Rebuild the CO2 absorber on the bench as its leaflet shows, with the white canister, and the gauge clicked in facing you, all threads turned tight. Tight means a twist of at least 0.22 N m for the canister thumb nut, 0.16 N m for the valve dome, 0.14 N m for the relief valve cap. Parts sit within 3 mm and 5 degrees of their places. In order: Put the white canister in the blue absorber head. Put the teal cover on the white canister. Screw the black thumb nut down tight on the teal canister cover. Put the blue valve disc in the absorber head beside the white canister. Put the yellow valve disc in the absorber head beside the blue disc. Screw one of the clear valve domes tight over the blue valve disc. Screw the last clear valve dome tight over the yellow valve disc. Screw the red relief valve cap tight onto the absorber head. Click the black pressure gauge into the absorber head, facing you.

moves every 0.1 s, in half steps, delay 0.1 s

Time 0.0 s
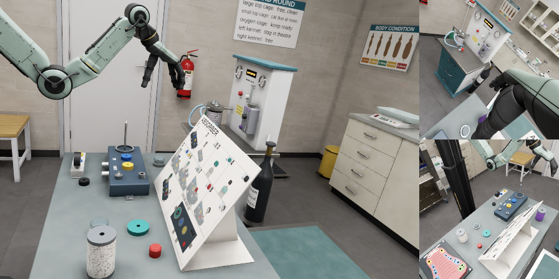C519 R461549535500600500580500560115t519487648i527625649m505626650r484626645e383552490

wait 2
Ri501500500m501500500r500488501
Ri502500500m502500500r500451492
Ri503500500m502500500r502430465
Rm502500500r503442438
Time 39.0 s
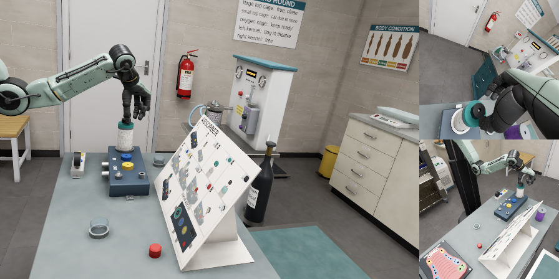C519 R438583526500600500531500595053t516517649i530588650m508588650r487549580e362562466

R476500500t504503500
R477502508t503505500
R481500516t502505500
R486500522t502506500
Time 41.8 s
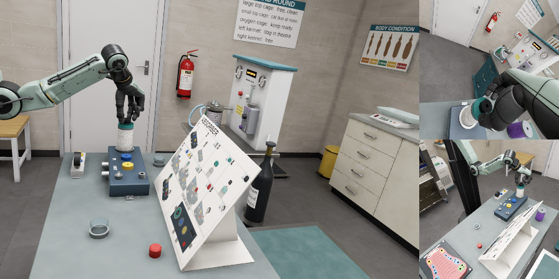C519 R434584523500600500531500595047t520523649i530588650m508588650r487549580e358565464

R503500512
R498500513
R492498511
R488500516
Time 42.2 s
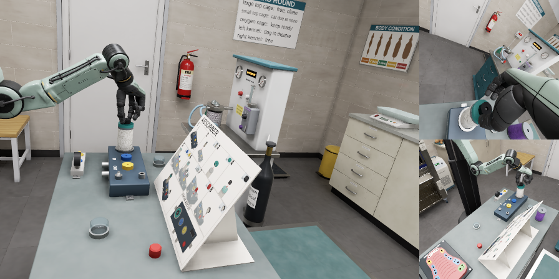C519 R434584525500600500531500595049t518520649i530588650m508588650r487549580e359565465

R488500523t502505500
R492500529t502507499
R498500530t502509499
R508500530t500511499
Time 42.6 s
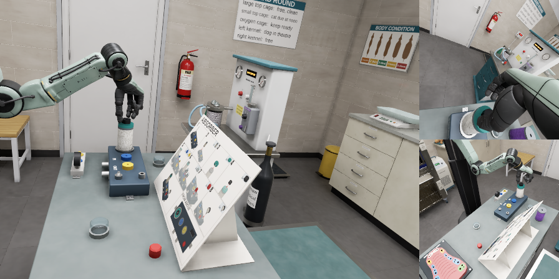C519 R431584530500600500531500595052t521517649i530588650m508588650r487549580e358565466

R517500527t498512499
R526500519t496511499
R530500510t494507499
R531500498t493502499
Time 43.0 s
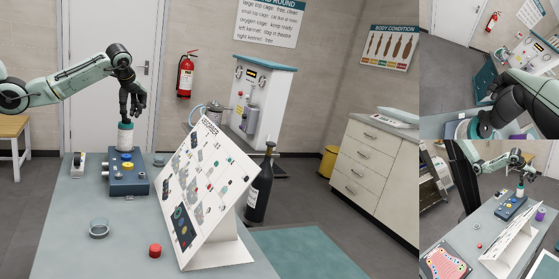C519 R434584535500600500531500595040t524530648i530588650m508588650r487549580e360563469

R527500490t493498500
R521500481t494495500
R517500477t497493501
R507500473t498491501
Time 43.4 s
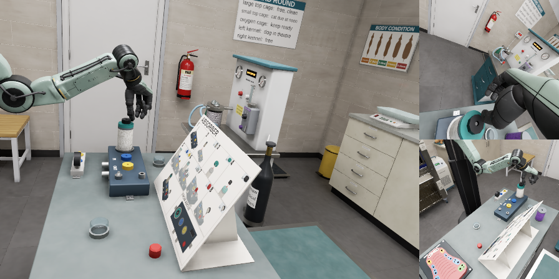C519 R440584533500600500531500595037t517533647i530588650m508588650r487549580e363561469

R498502472t500490502
R488502472t501489502
R480502476t503489502
R473500486t505491501
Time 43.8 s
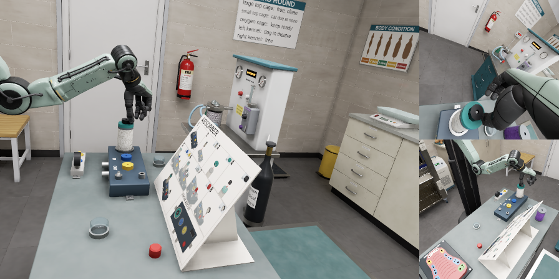C519 R439584527500600500531500595046t513523649i530588650m508588650r487549580e362562466

R471500496t507494500
R471500506t507498500
R473500513t507501500
R481500519t504504500
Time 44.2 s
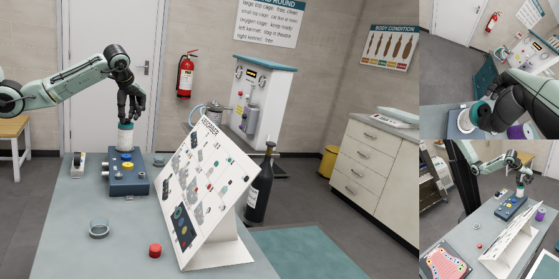C519 R434584527500600500531500595053t520516649i530588650m508588650r487549580e359564465

R490500525t502506500
R499500529t501508500
R507500528t499508499
R516500522t497510499
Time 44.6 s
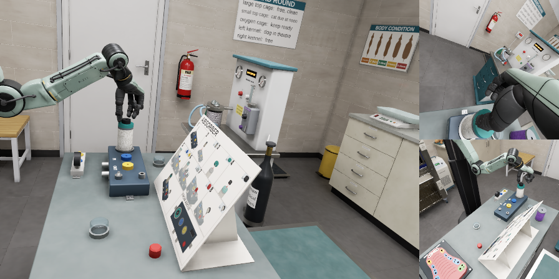C519 R432584532500600500531500595051t525518649i530588650m508588650r487549580e358564468

R523500517t495510499
R530500507t493508499
R534500498t490506499
R532500486t489501500
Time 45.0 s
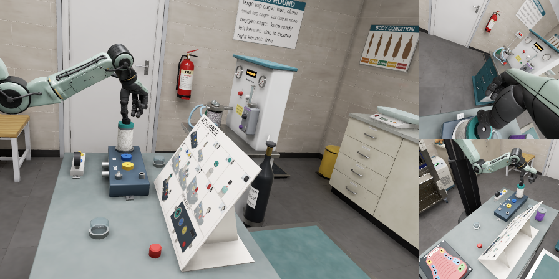C519 R436584535500600500531500595039t523531648i530588650m508588650r487549580e362561470

R525500479t492496500
R514502473t494493501
R506500472t497492501
R496500472t500491501
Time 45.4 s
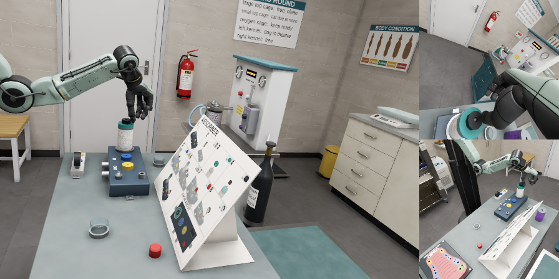C519 R440584531500600500531500595038t515531647i530588650m508588650r487549580e364561469

R490502473t502490501
R497500470t504493501
R501500471t506495501
R479500477t504500500
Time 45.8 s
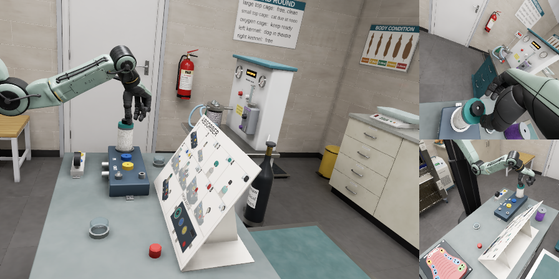C519 R440584524500600500531500595049t517520649i530588650m508588650r487549580e362562465

R456500485t502503500
R464500496
hold
R500500500
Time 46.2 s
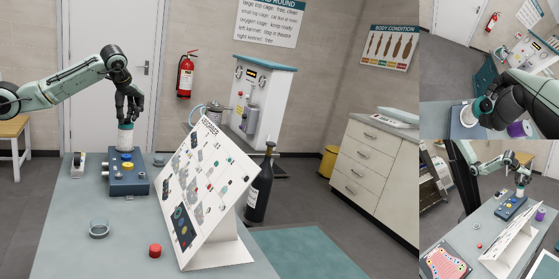C519 R433584523500600500531500595046t519523649i530588650m508588650r487549580e357565463

hold
hold
hold
R500498510
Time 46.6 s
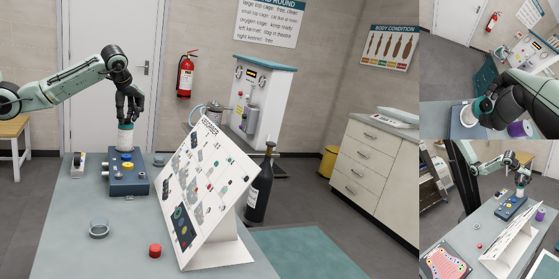C519 R433584523500600500531500595046t519523649i530588650m508588650r487549580e358565463

R504498518
R503500517
R496502512
R491500513
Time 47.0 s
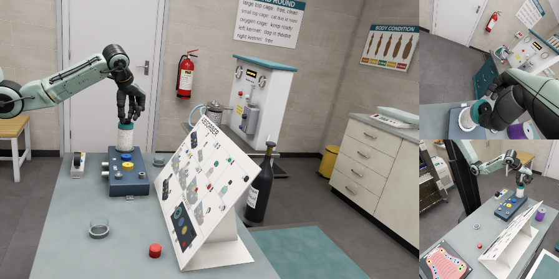C519 R434584525500600500531500595048t519521649i530588650m508588650r487549580e359565465

R487500515t502504499
R479500509
R475500497t504508499
R499500482t503507500
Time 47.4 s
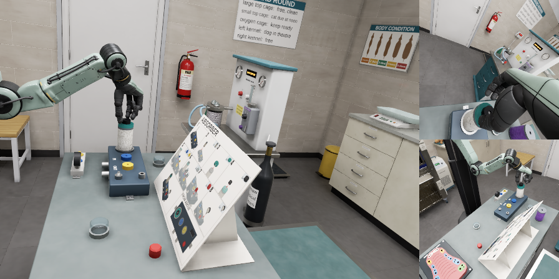C519 R430584527500600500531500595048t519522648i530588650m508588650r487549580e357565465

R524500470t500502500
R524500478t499499500
Rt499498500
R501500498
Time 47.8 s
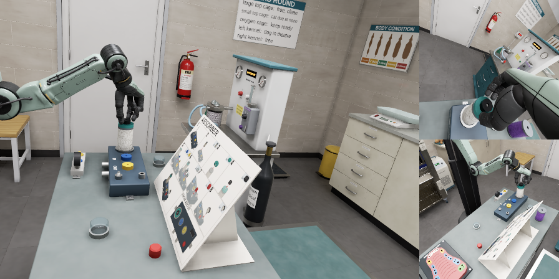C519 R433584522500600500531500595045t520525648i530588650m508588650r487549580e358565463

hold
R499500502500494500500t500501500i500499500m501499500
R500500500500464500500t500504500i500496500m501495500
R501500498500430500500t500508500i500492500m500492500
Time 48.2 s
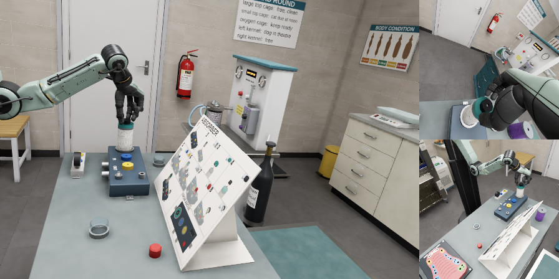C519 R433584523500600500520500598042t520526648i530587650m508587650r487549580e360564464

R500500500500412500500t500510500i500490500m500490500
R499500502500414500500t500510500i500489500m500490500
R499498502502444501500t500498500i500496500m500495500
R500498500502478501500t500505499i500497499m500498499
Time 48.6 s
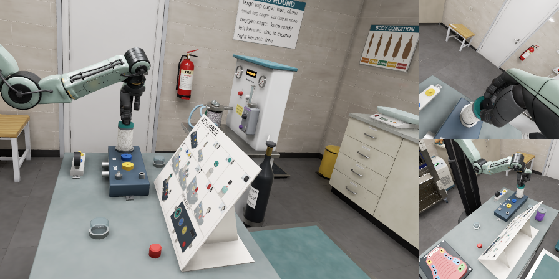C519 R433584523500600500464500593027t521531649i531578650m508577650r487549580e372555467

R498498499500496500500t501526492i499489496m499491495r500500497
R498498499500502500500t504543482i497481492m499483491
R500498500500518500500t505547478i497477491m499479490r500500496
R499498502500536500500t506547478i496476491m499478490r500500497
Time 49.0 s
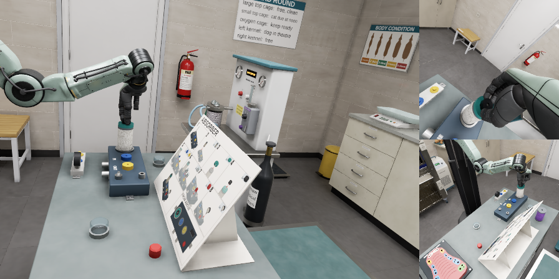C519 R433584522500600500464500593023t520535648i531576649m508576649r487549577e373554467

R499498502500558500500i496476491r500500497
R500498503500578500500m499477489r500500497
R502498501498586499500t506545478i497477491m499478489r500501497
R502498501498588499500t506544480i497478492m499479490r500501497
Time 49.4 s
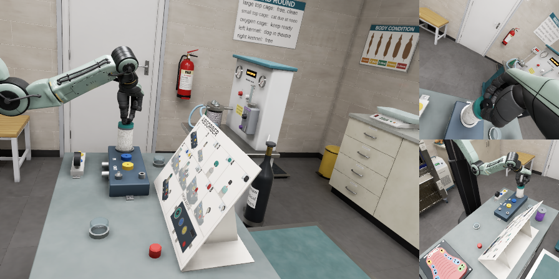C519 R433584522500600500512500599022t520535648i531576649m508576649r487549573e364562464

R502498501500586500500t505542481r500501497
R502498501500582500500t505540483i496480493m501482492r500501497
R502498501498580499500t505539484
R502498501498578499500t506538484i496481493m500482492r500501498
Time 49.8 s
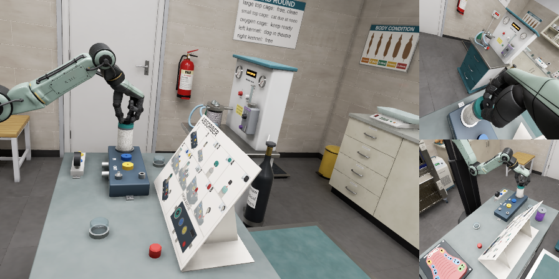C519 R433584523499600500573500568022t517535648i532576650m508576649r486551569e348570464

R503498500498576499500t508537485i496482493m499483492r500501499
R504498498498568499500t510535486i497483494
R504498498498558499500t511534487i497484494m500484493
R502498497498550499500
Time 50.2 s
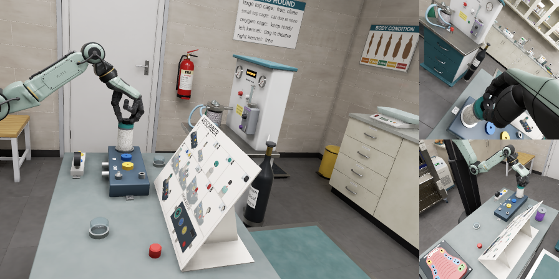C519 R433584523500600500597500524022t513535648i532574649m507577649r486551568e344570468

R502498497500544500500t514533488i496485495
R502498497499542502500t515533488
R502498497499540502500
R501498496497540500500t517533488i497486495
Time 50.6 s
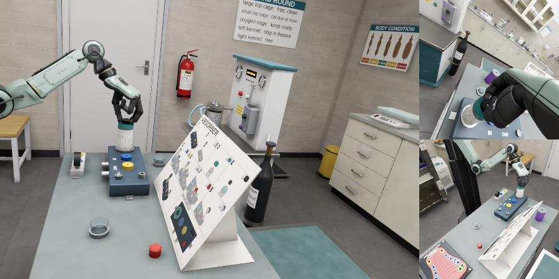C519 R433584523500600500600500497022t511535648i531574649m508577650r486551568e344569471

R501498496497542500500
R501498496499542502500t520532488i497487495
R501498496499542502500m499484493
R501498496499544502500t522532488
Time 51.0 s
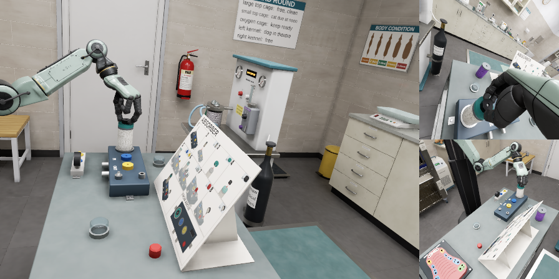C519 R433584523500600500595500469022t511535647i531574649m509577650r486551568e346567476

R500498497499544502500t522533488
R500498497499542502500t523534487i497486495m498483493
R500498500500534500500t524535487
hold
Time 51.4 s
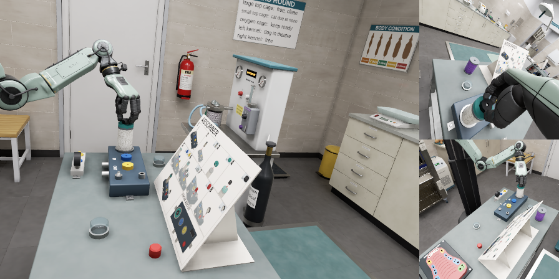C519 R433584522500600500582500443021t510535647i532575649m508574649r486551568e349564481

Rt525534487i496484494m500487494
hold
Rt525532488m500488494
Rt513517496i497492497m500494497
Rt499500500i499500500m499500500
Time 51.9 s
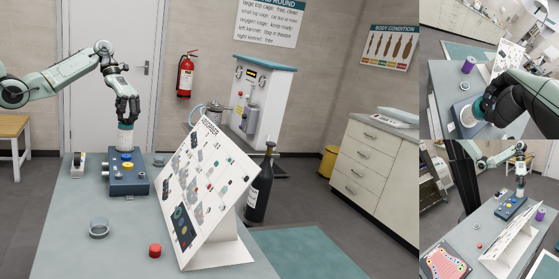C519 R433584522501600500580499440021t511535647i532575649m508574649r486551568e350563483

Rt500499500i500501500
Ri500501500m500501500
Rt502500500i500501500
Rt502500500i500501500m500501500
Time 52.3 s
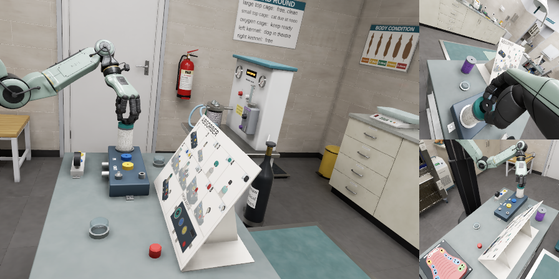C519 R433584522501600500579500439025t508532647i533576649m507576649r486551568e350563483

Rt502496500i500505500m500505500r500500501
Rt507492500i499510500m500510500r500498505
Rt508491500i498511500m501510500r500499506
Rt506496501i499506501r500499506
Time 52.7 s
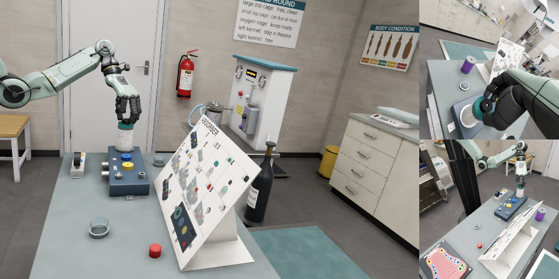C519 R433584522500600500579500439042t515525648i532586650m508585649r487550572e350563483

Rt503499501i499501500r500499506
Rt502501501m500501501r500499505
Rr500499504
hold
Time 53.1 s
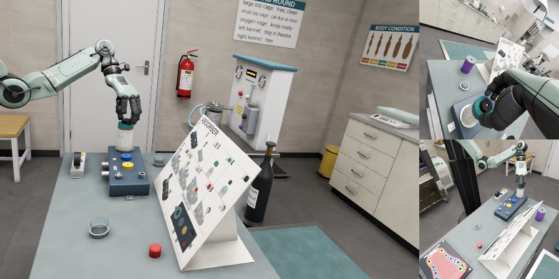C519 R433584522500600500579500439045t519524649i531587650m508588650r487549579e350563483

R500492500
R500482500
R500474500
R500472500
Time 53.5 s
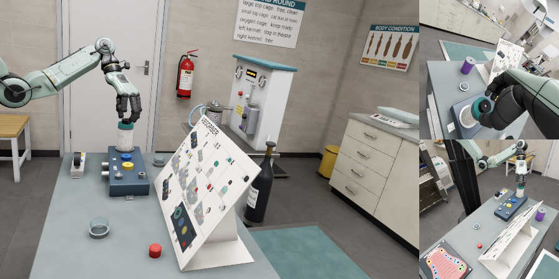C519 R433582522500600500579500439045t519524649i531587650m508588650r487548579e351562484

R500478500
R501490498
hold
hold
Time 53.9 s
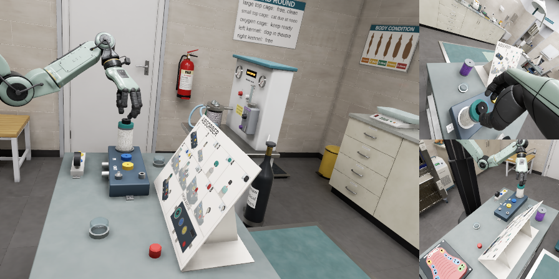C519 R433578522500600500579500439045t519524649i531587650m508588650r487548579e352561485

hold
Rt501499500i500502501m500499499
Rt500491502i498512503m499488494
Rt500478502i495525502m498474476
Rt500469499i492529499m499468454
Rt501473497i493524496m501479450
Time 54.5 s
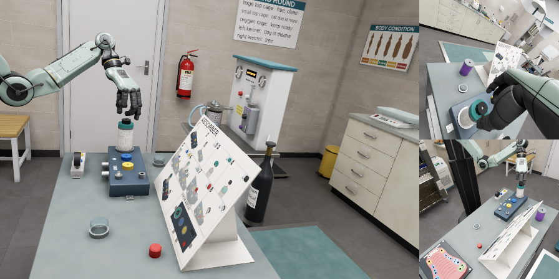C519 R433578522500600500579500439064t519503651i526613652m506560623r487548579e352561485

Ri494512497m501493468
Rt500494498i497505498m501498490
Rm501500497
hold
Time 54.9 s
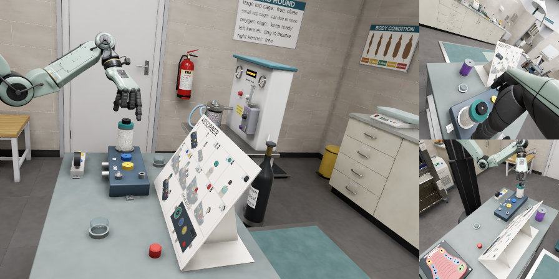C519 R433578522500600500579500439082t520488647i520625648m508552592r487548579e352561485

hold
hold
R495488496499498502500t500508502i500492502
R489480495497492500500t500511502i499489502
R479490487497482498500t500513501i499488501
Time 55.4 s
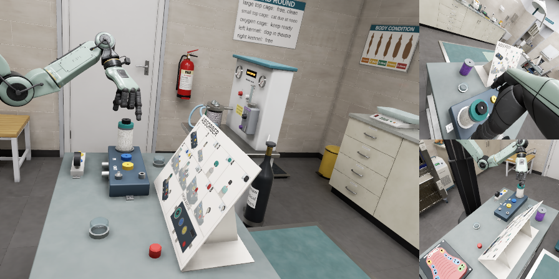C519 R433576522500600499580500440076t520491648i520620650m508553590r487548579e352561485

R470508480495474496500t500512500i500489500
R467516478494470498500t500510500i500490500
R467518478493470500500t500509500i500490500
R467520478493470500500t500510500i500490500
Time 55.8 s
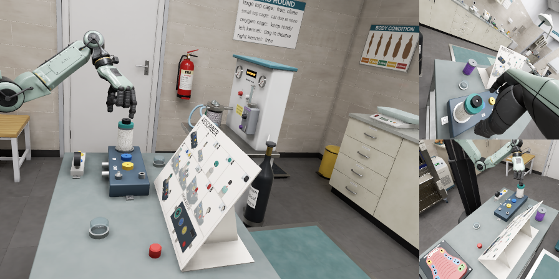C519 R427578518502600496590496457054t520507649i519605650m508553590r487548579e343568477

R467520478491470499500t500510500i500490500
R467520478491470499500t500509500i500489500
R467520478493470500500t500509500i500489500
R465520477494470501500t500509500i501489500
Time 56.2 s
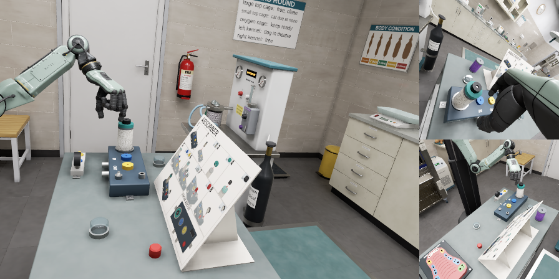C519 R420582513505599490597493477037t520517649i519594650m508553590r487548579e336572470

R465520477493470500500t500510500i501489500
R467520478492470501500t500510500i500494500
R467520478492470501500t500509500i500494500
R467518478492470501500t501510497i502487497m500500498r500500499
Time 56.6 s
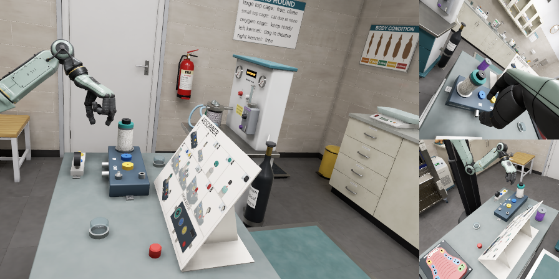C519 R412586508507599485600493503018t520530649i520581650m508553590r487548579e324577458

R467520478492470501500t500500499i500498500m500500499r500500501
R468522479492472504500t499500500i500502500
R468526479492472504500t500512498i501490497m500500499r500500499
R471530482493474502500t500498501i500501501m500500501r500500499
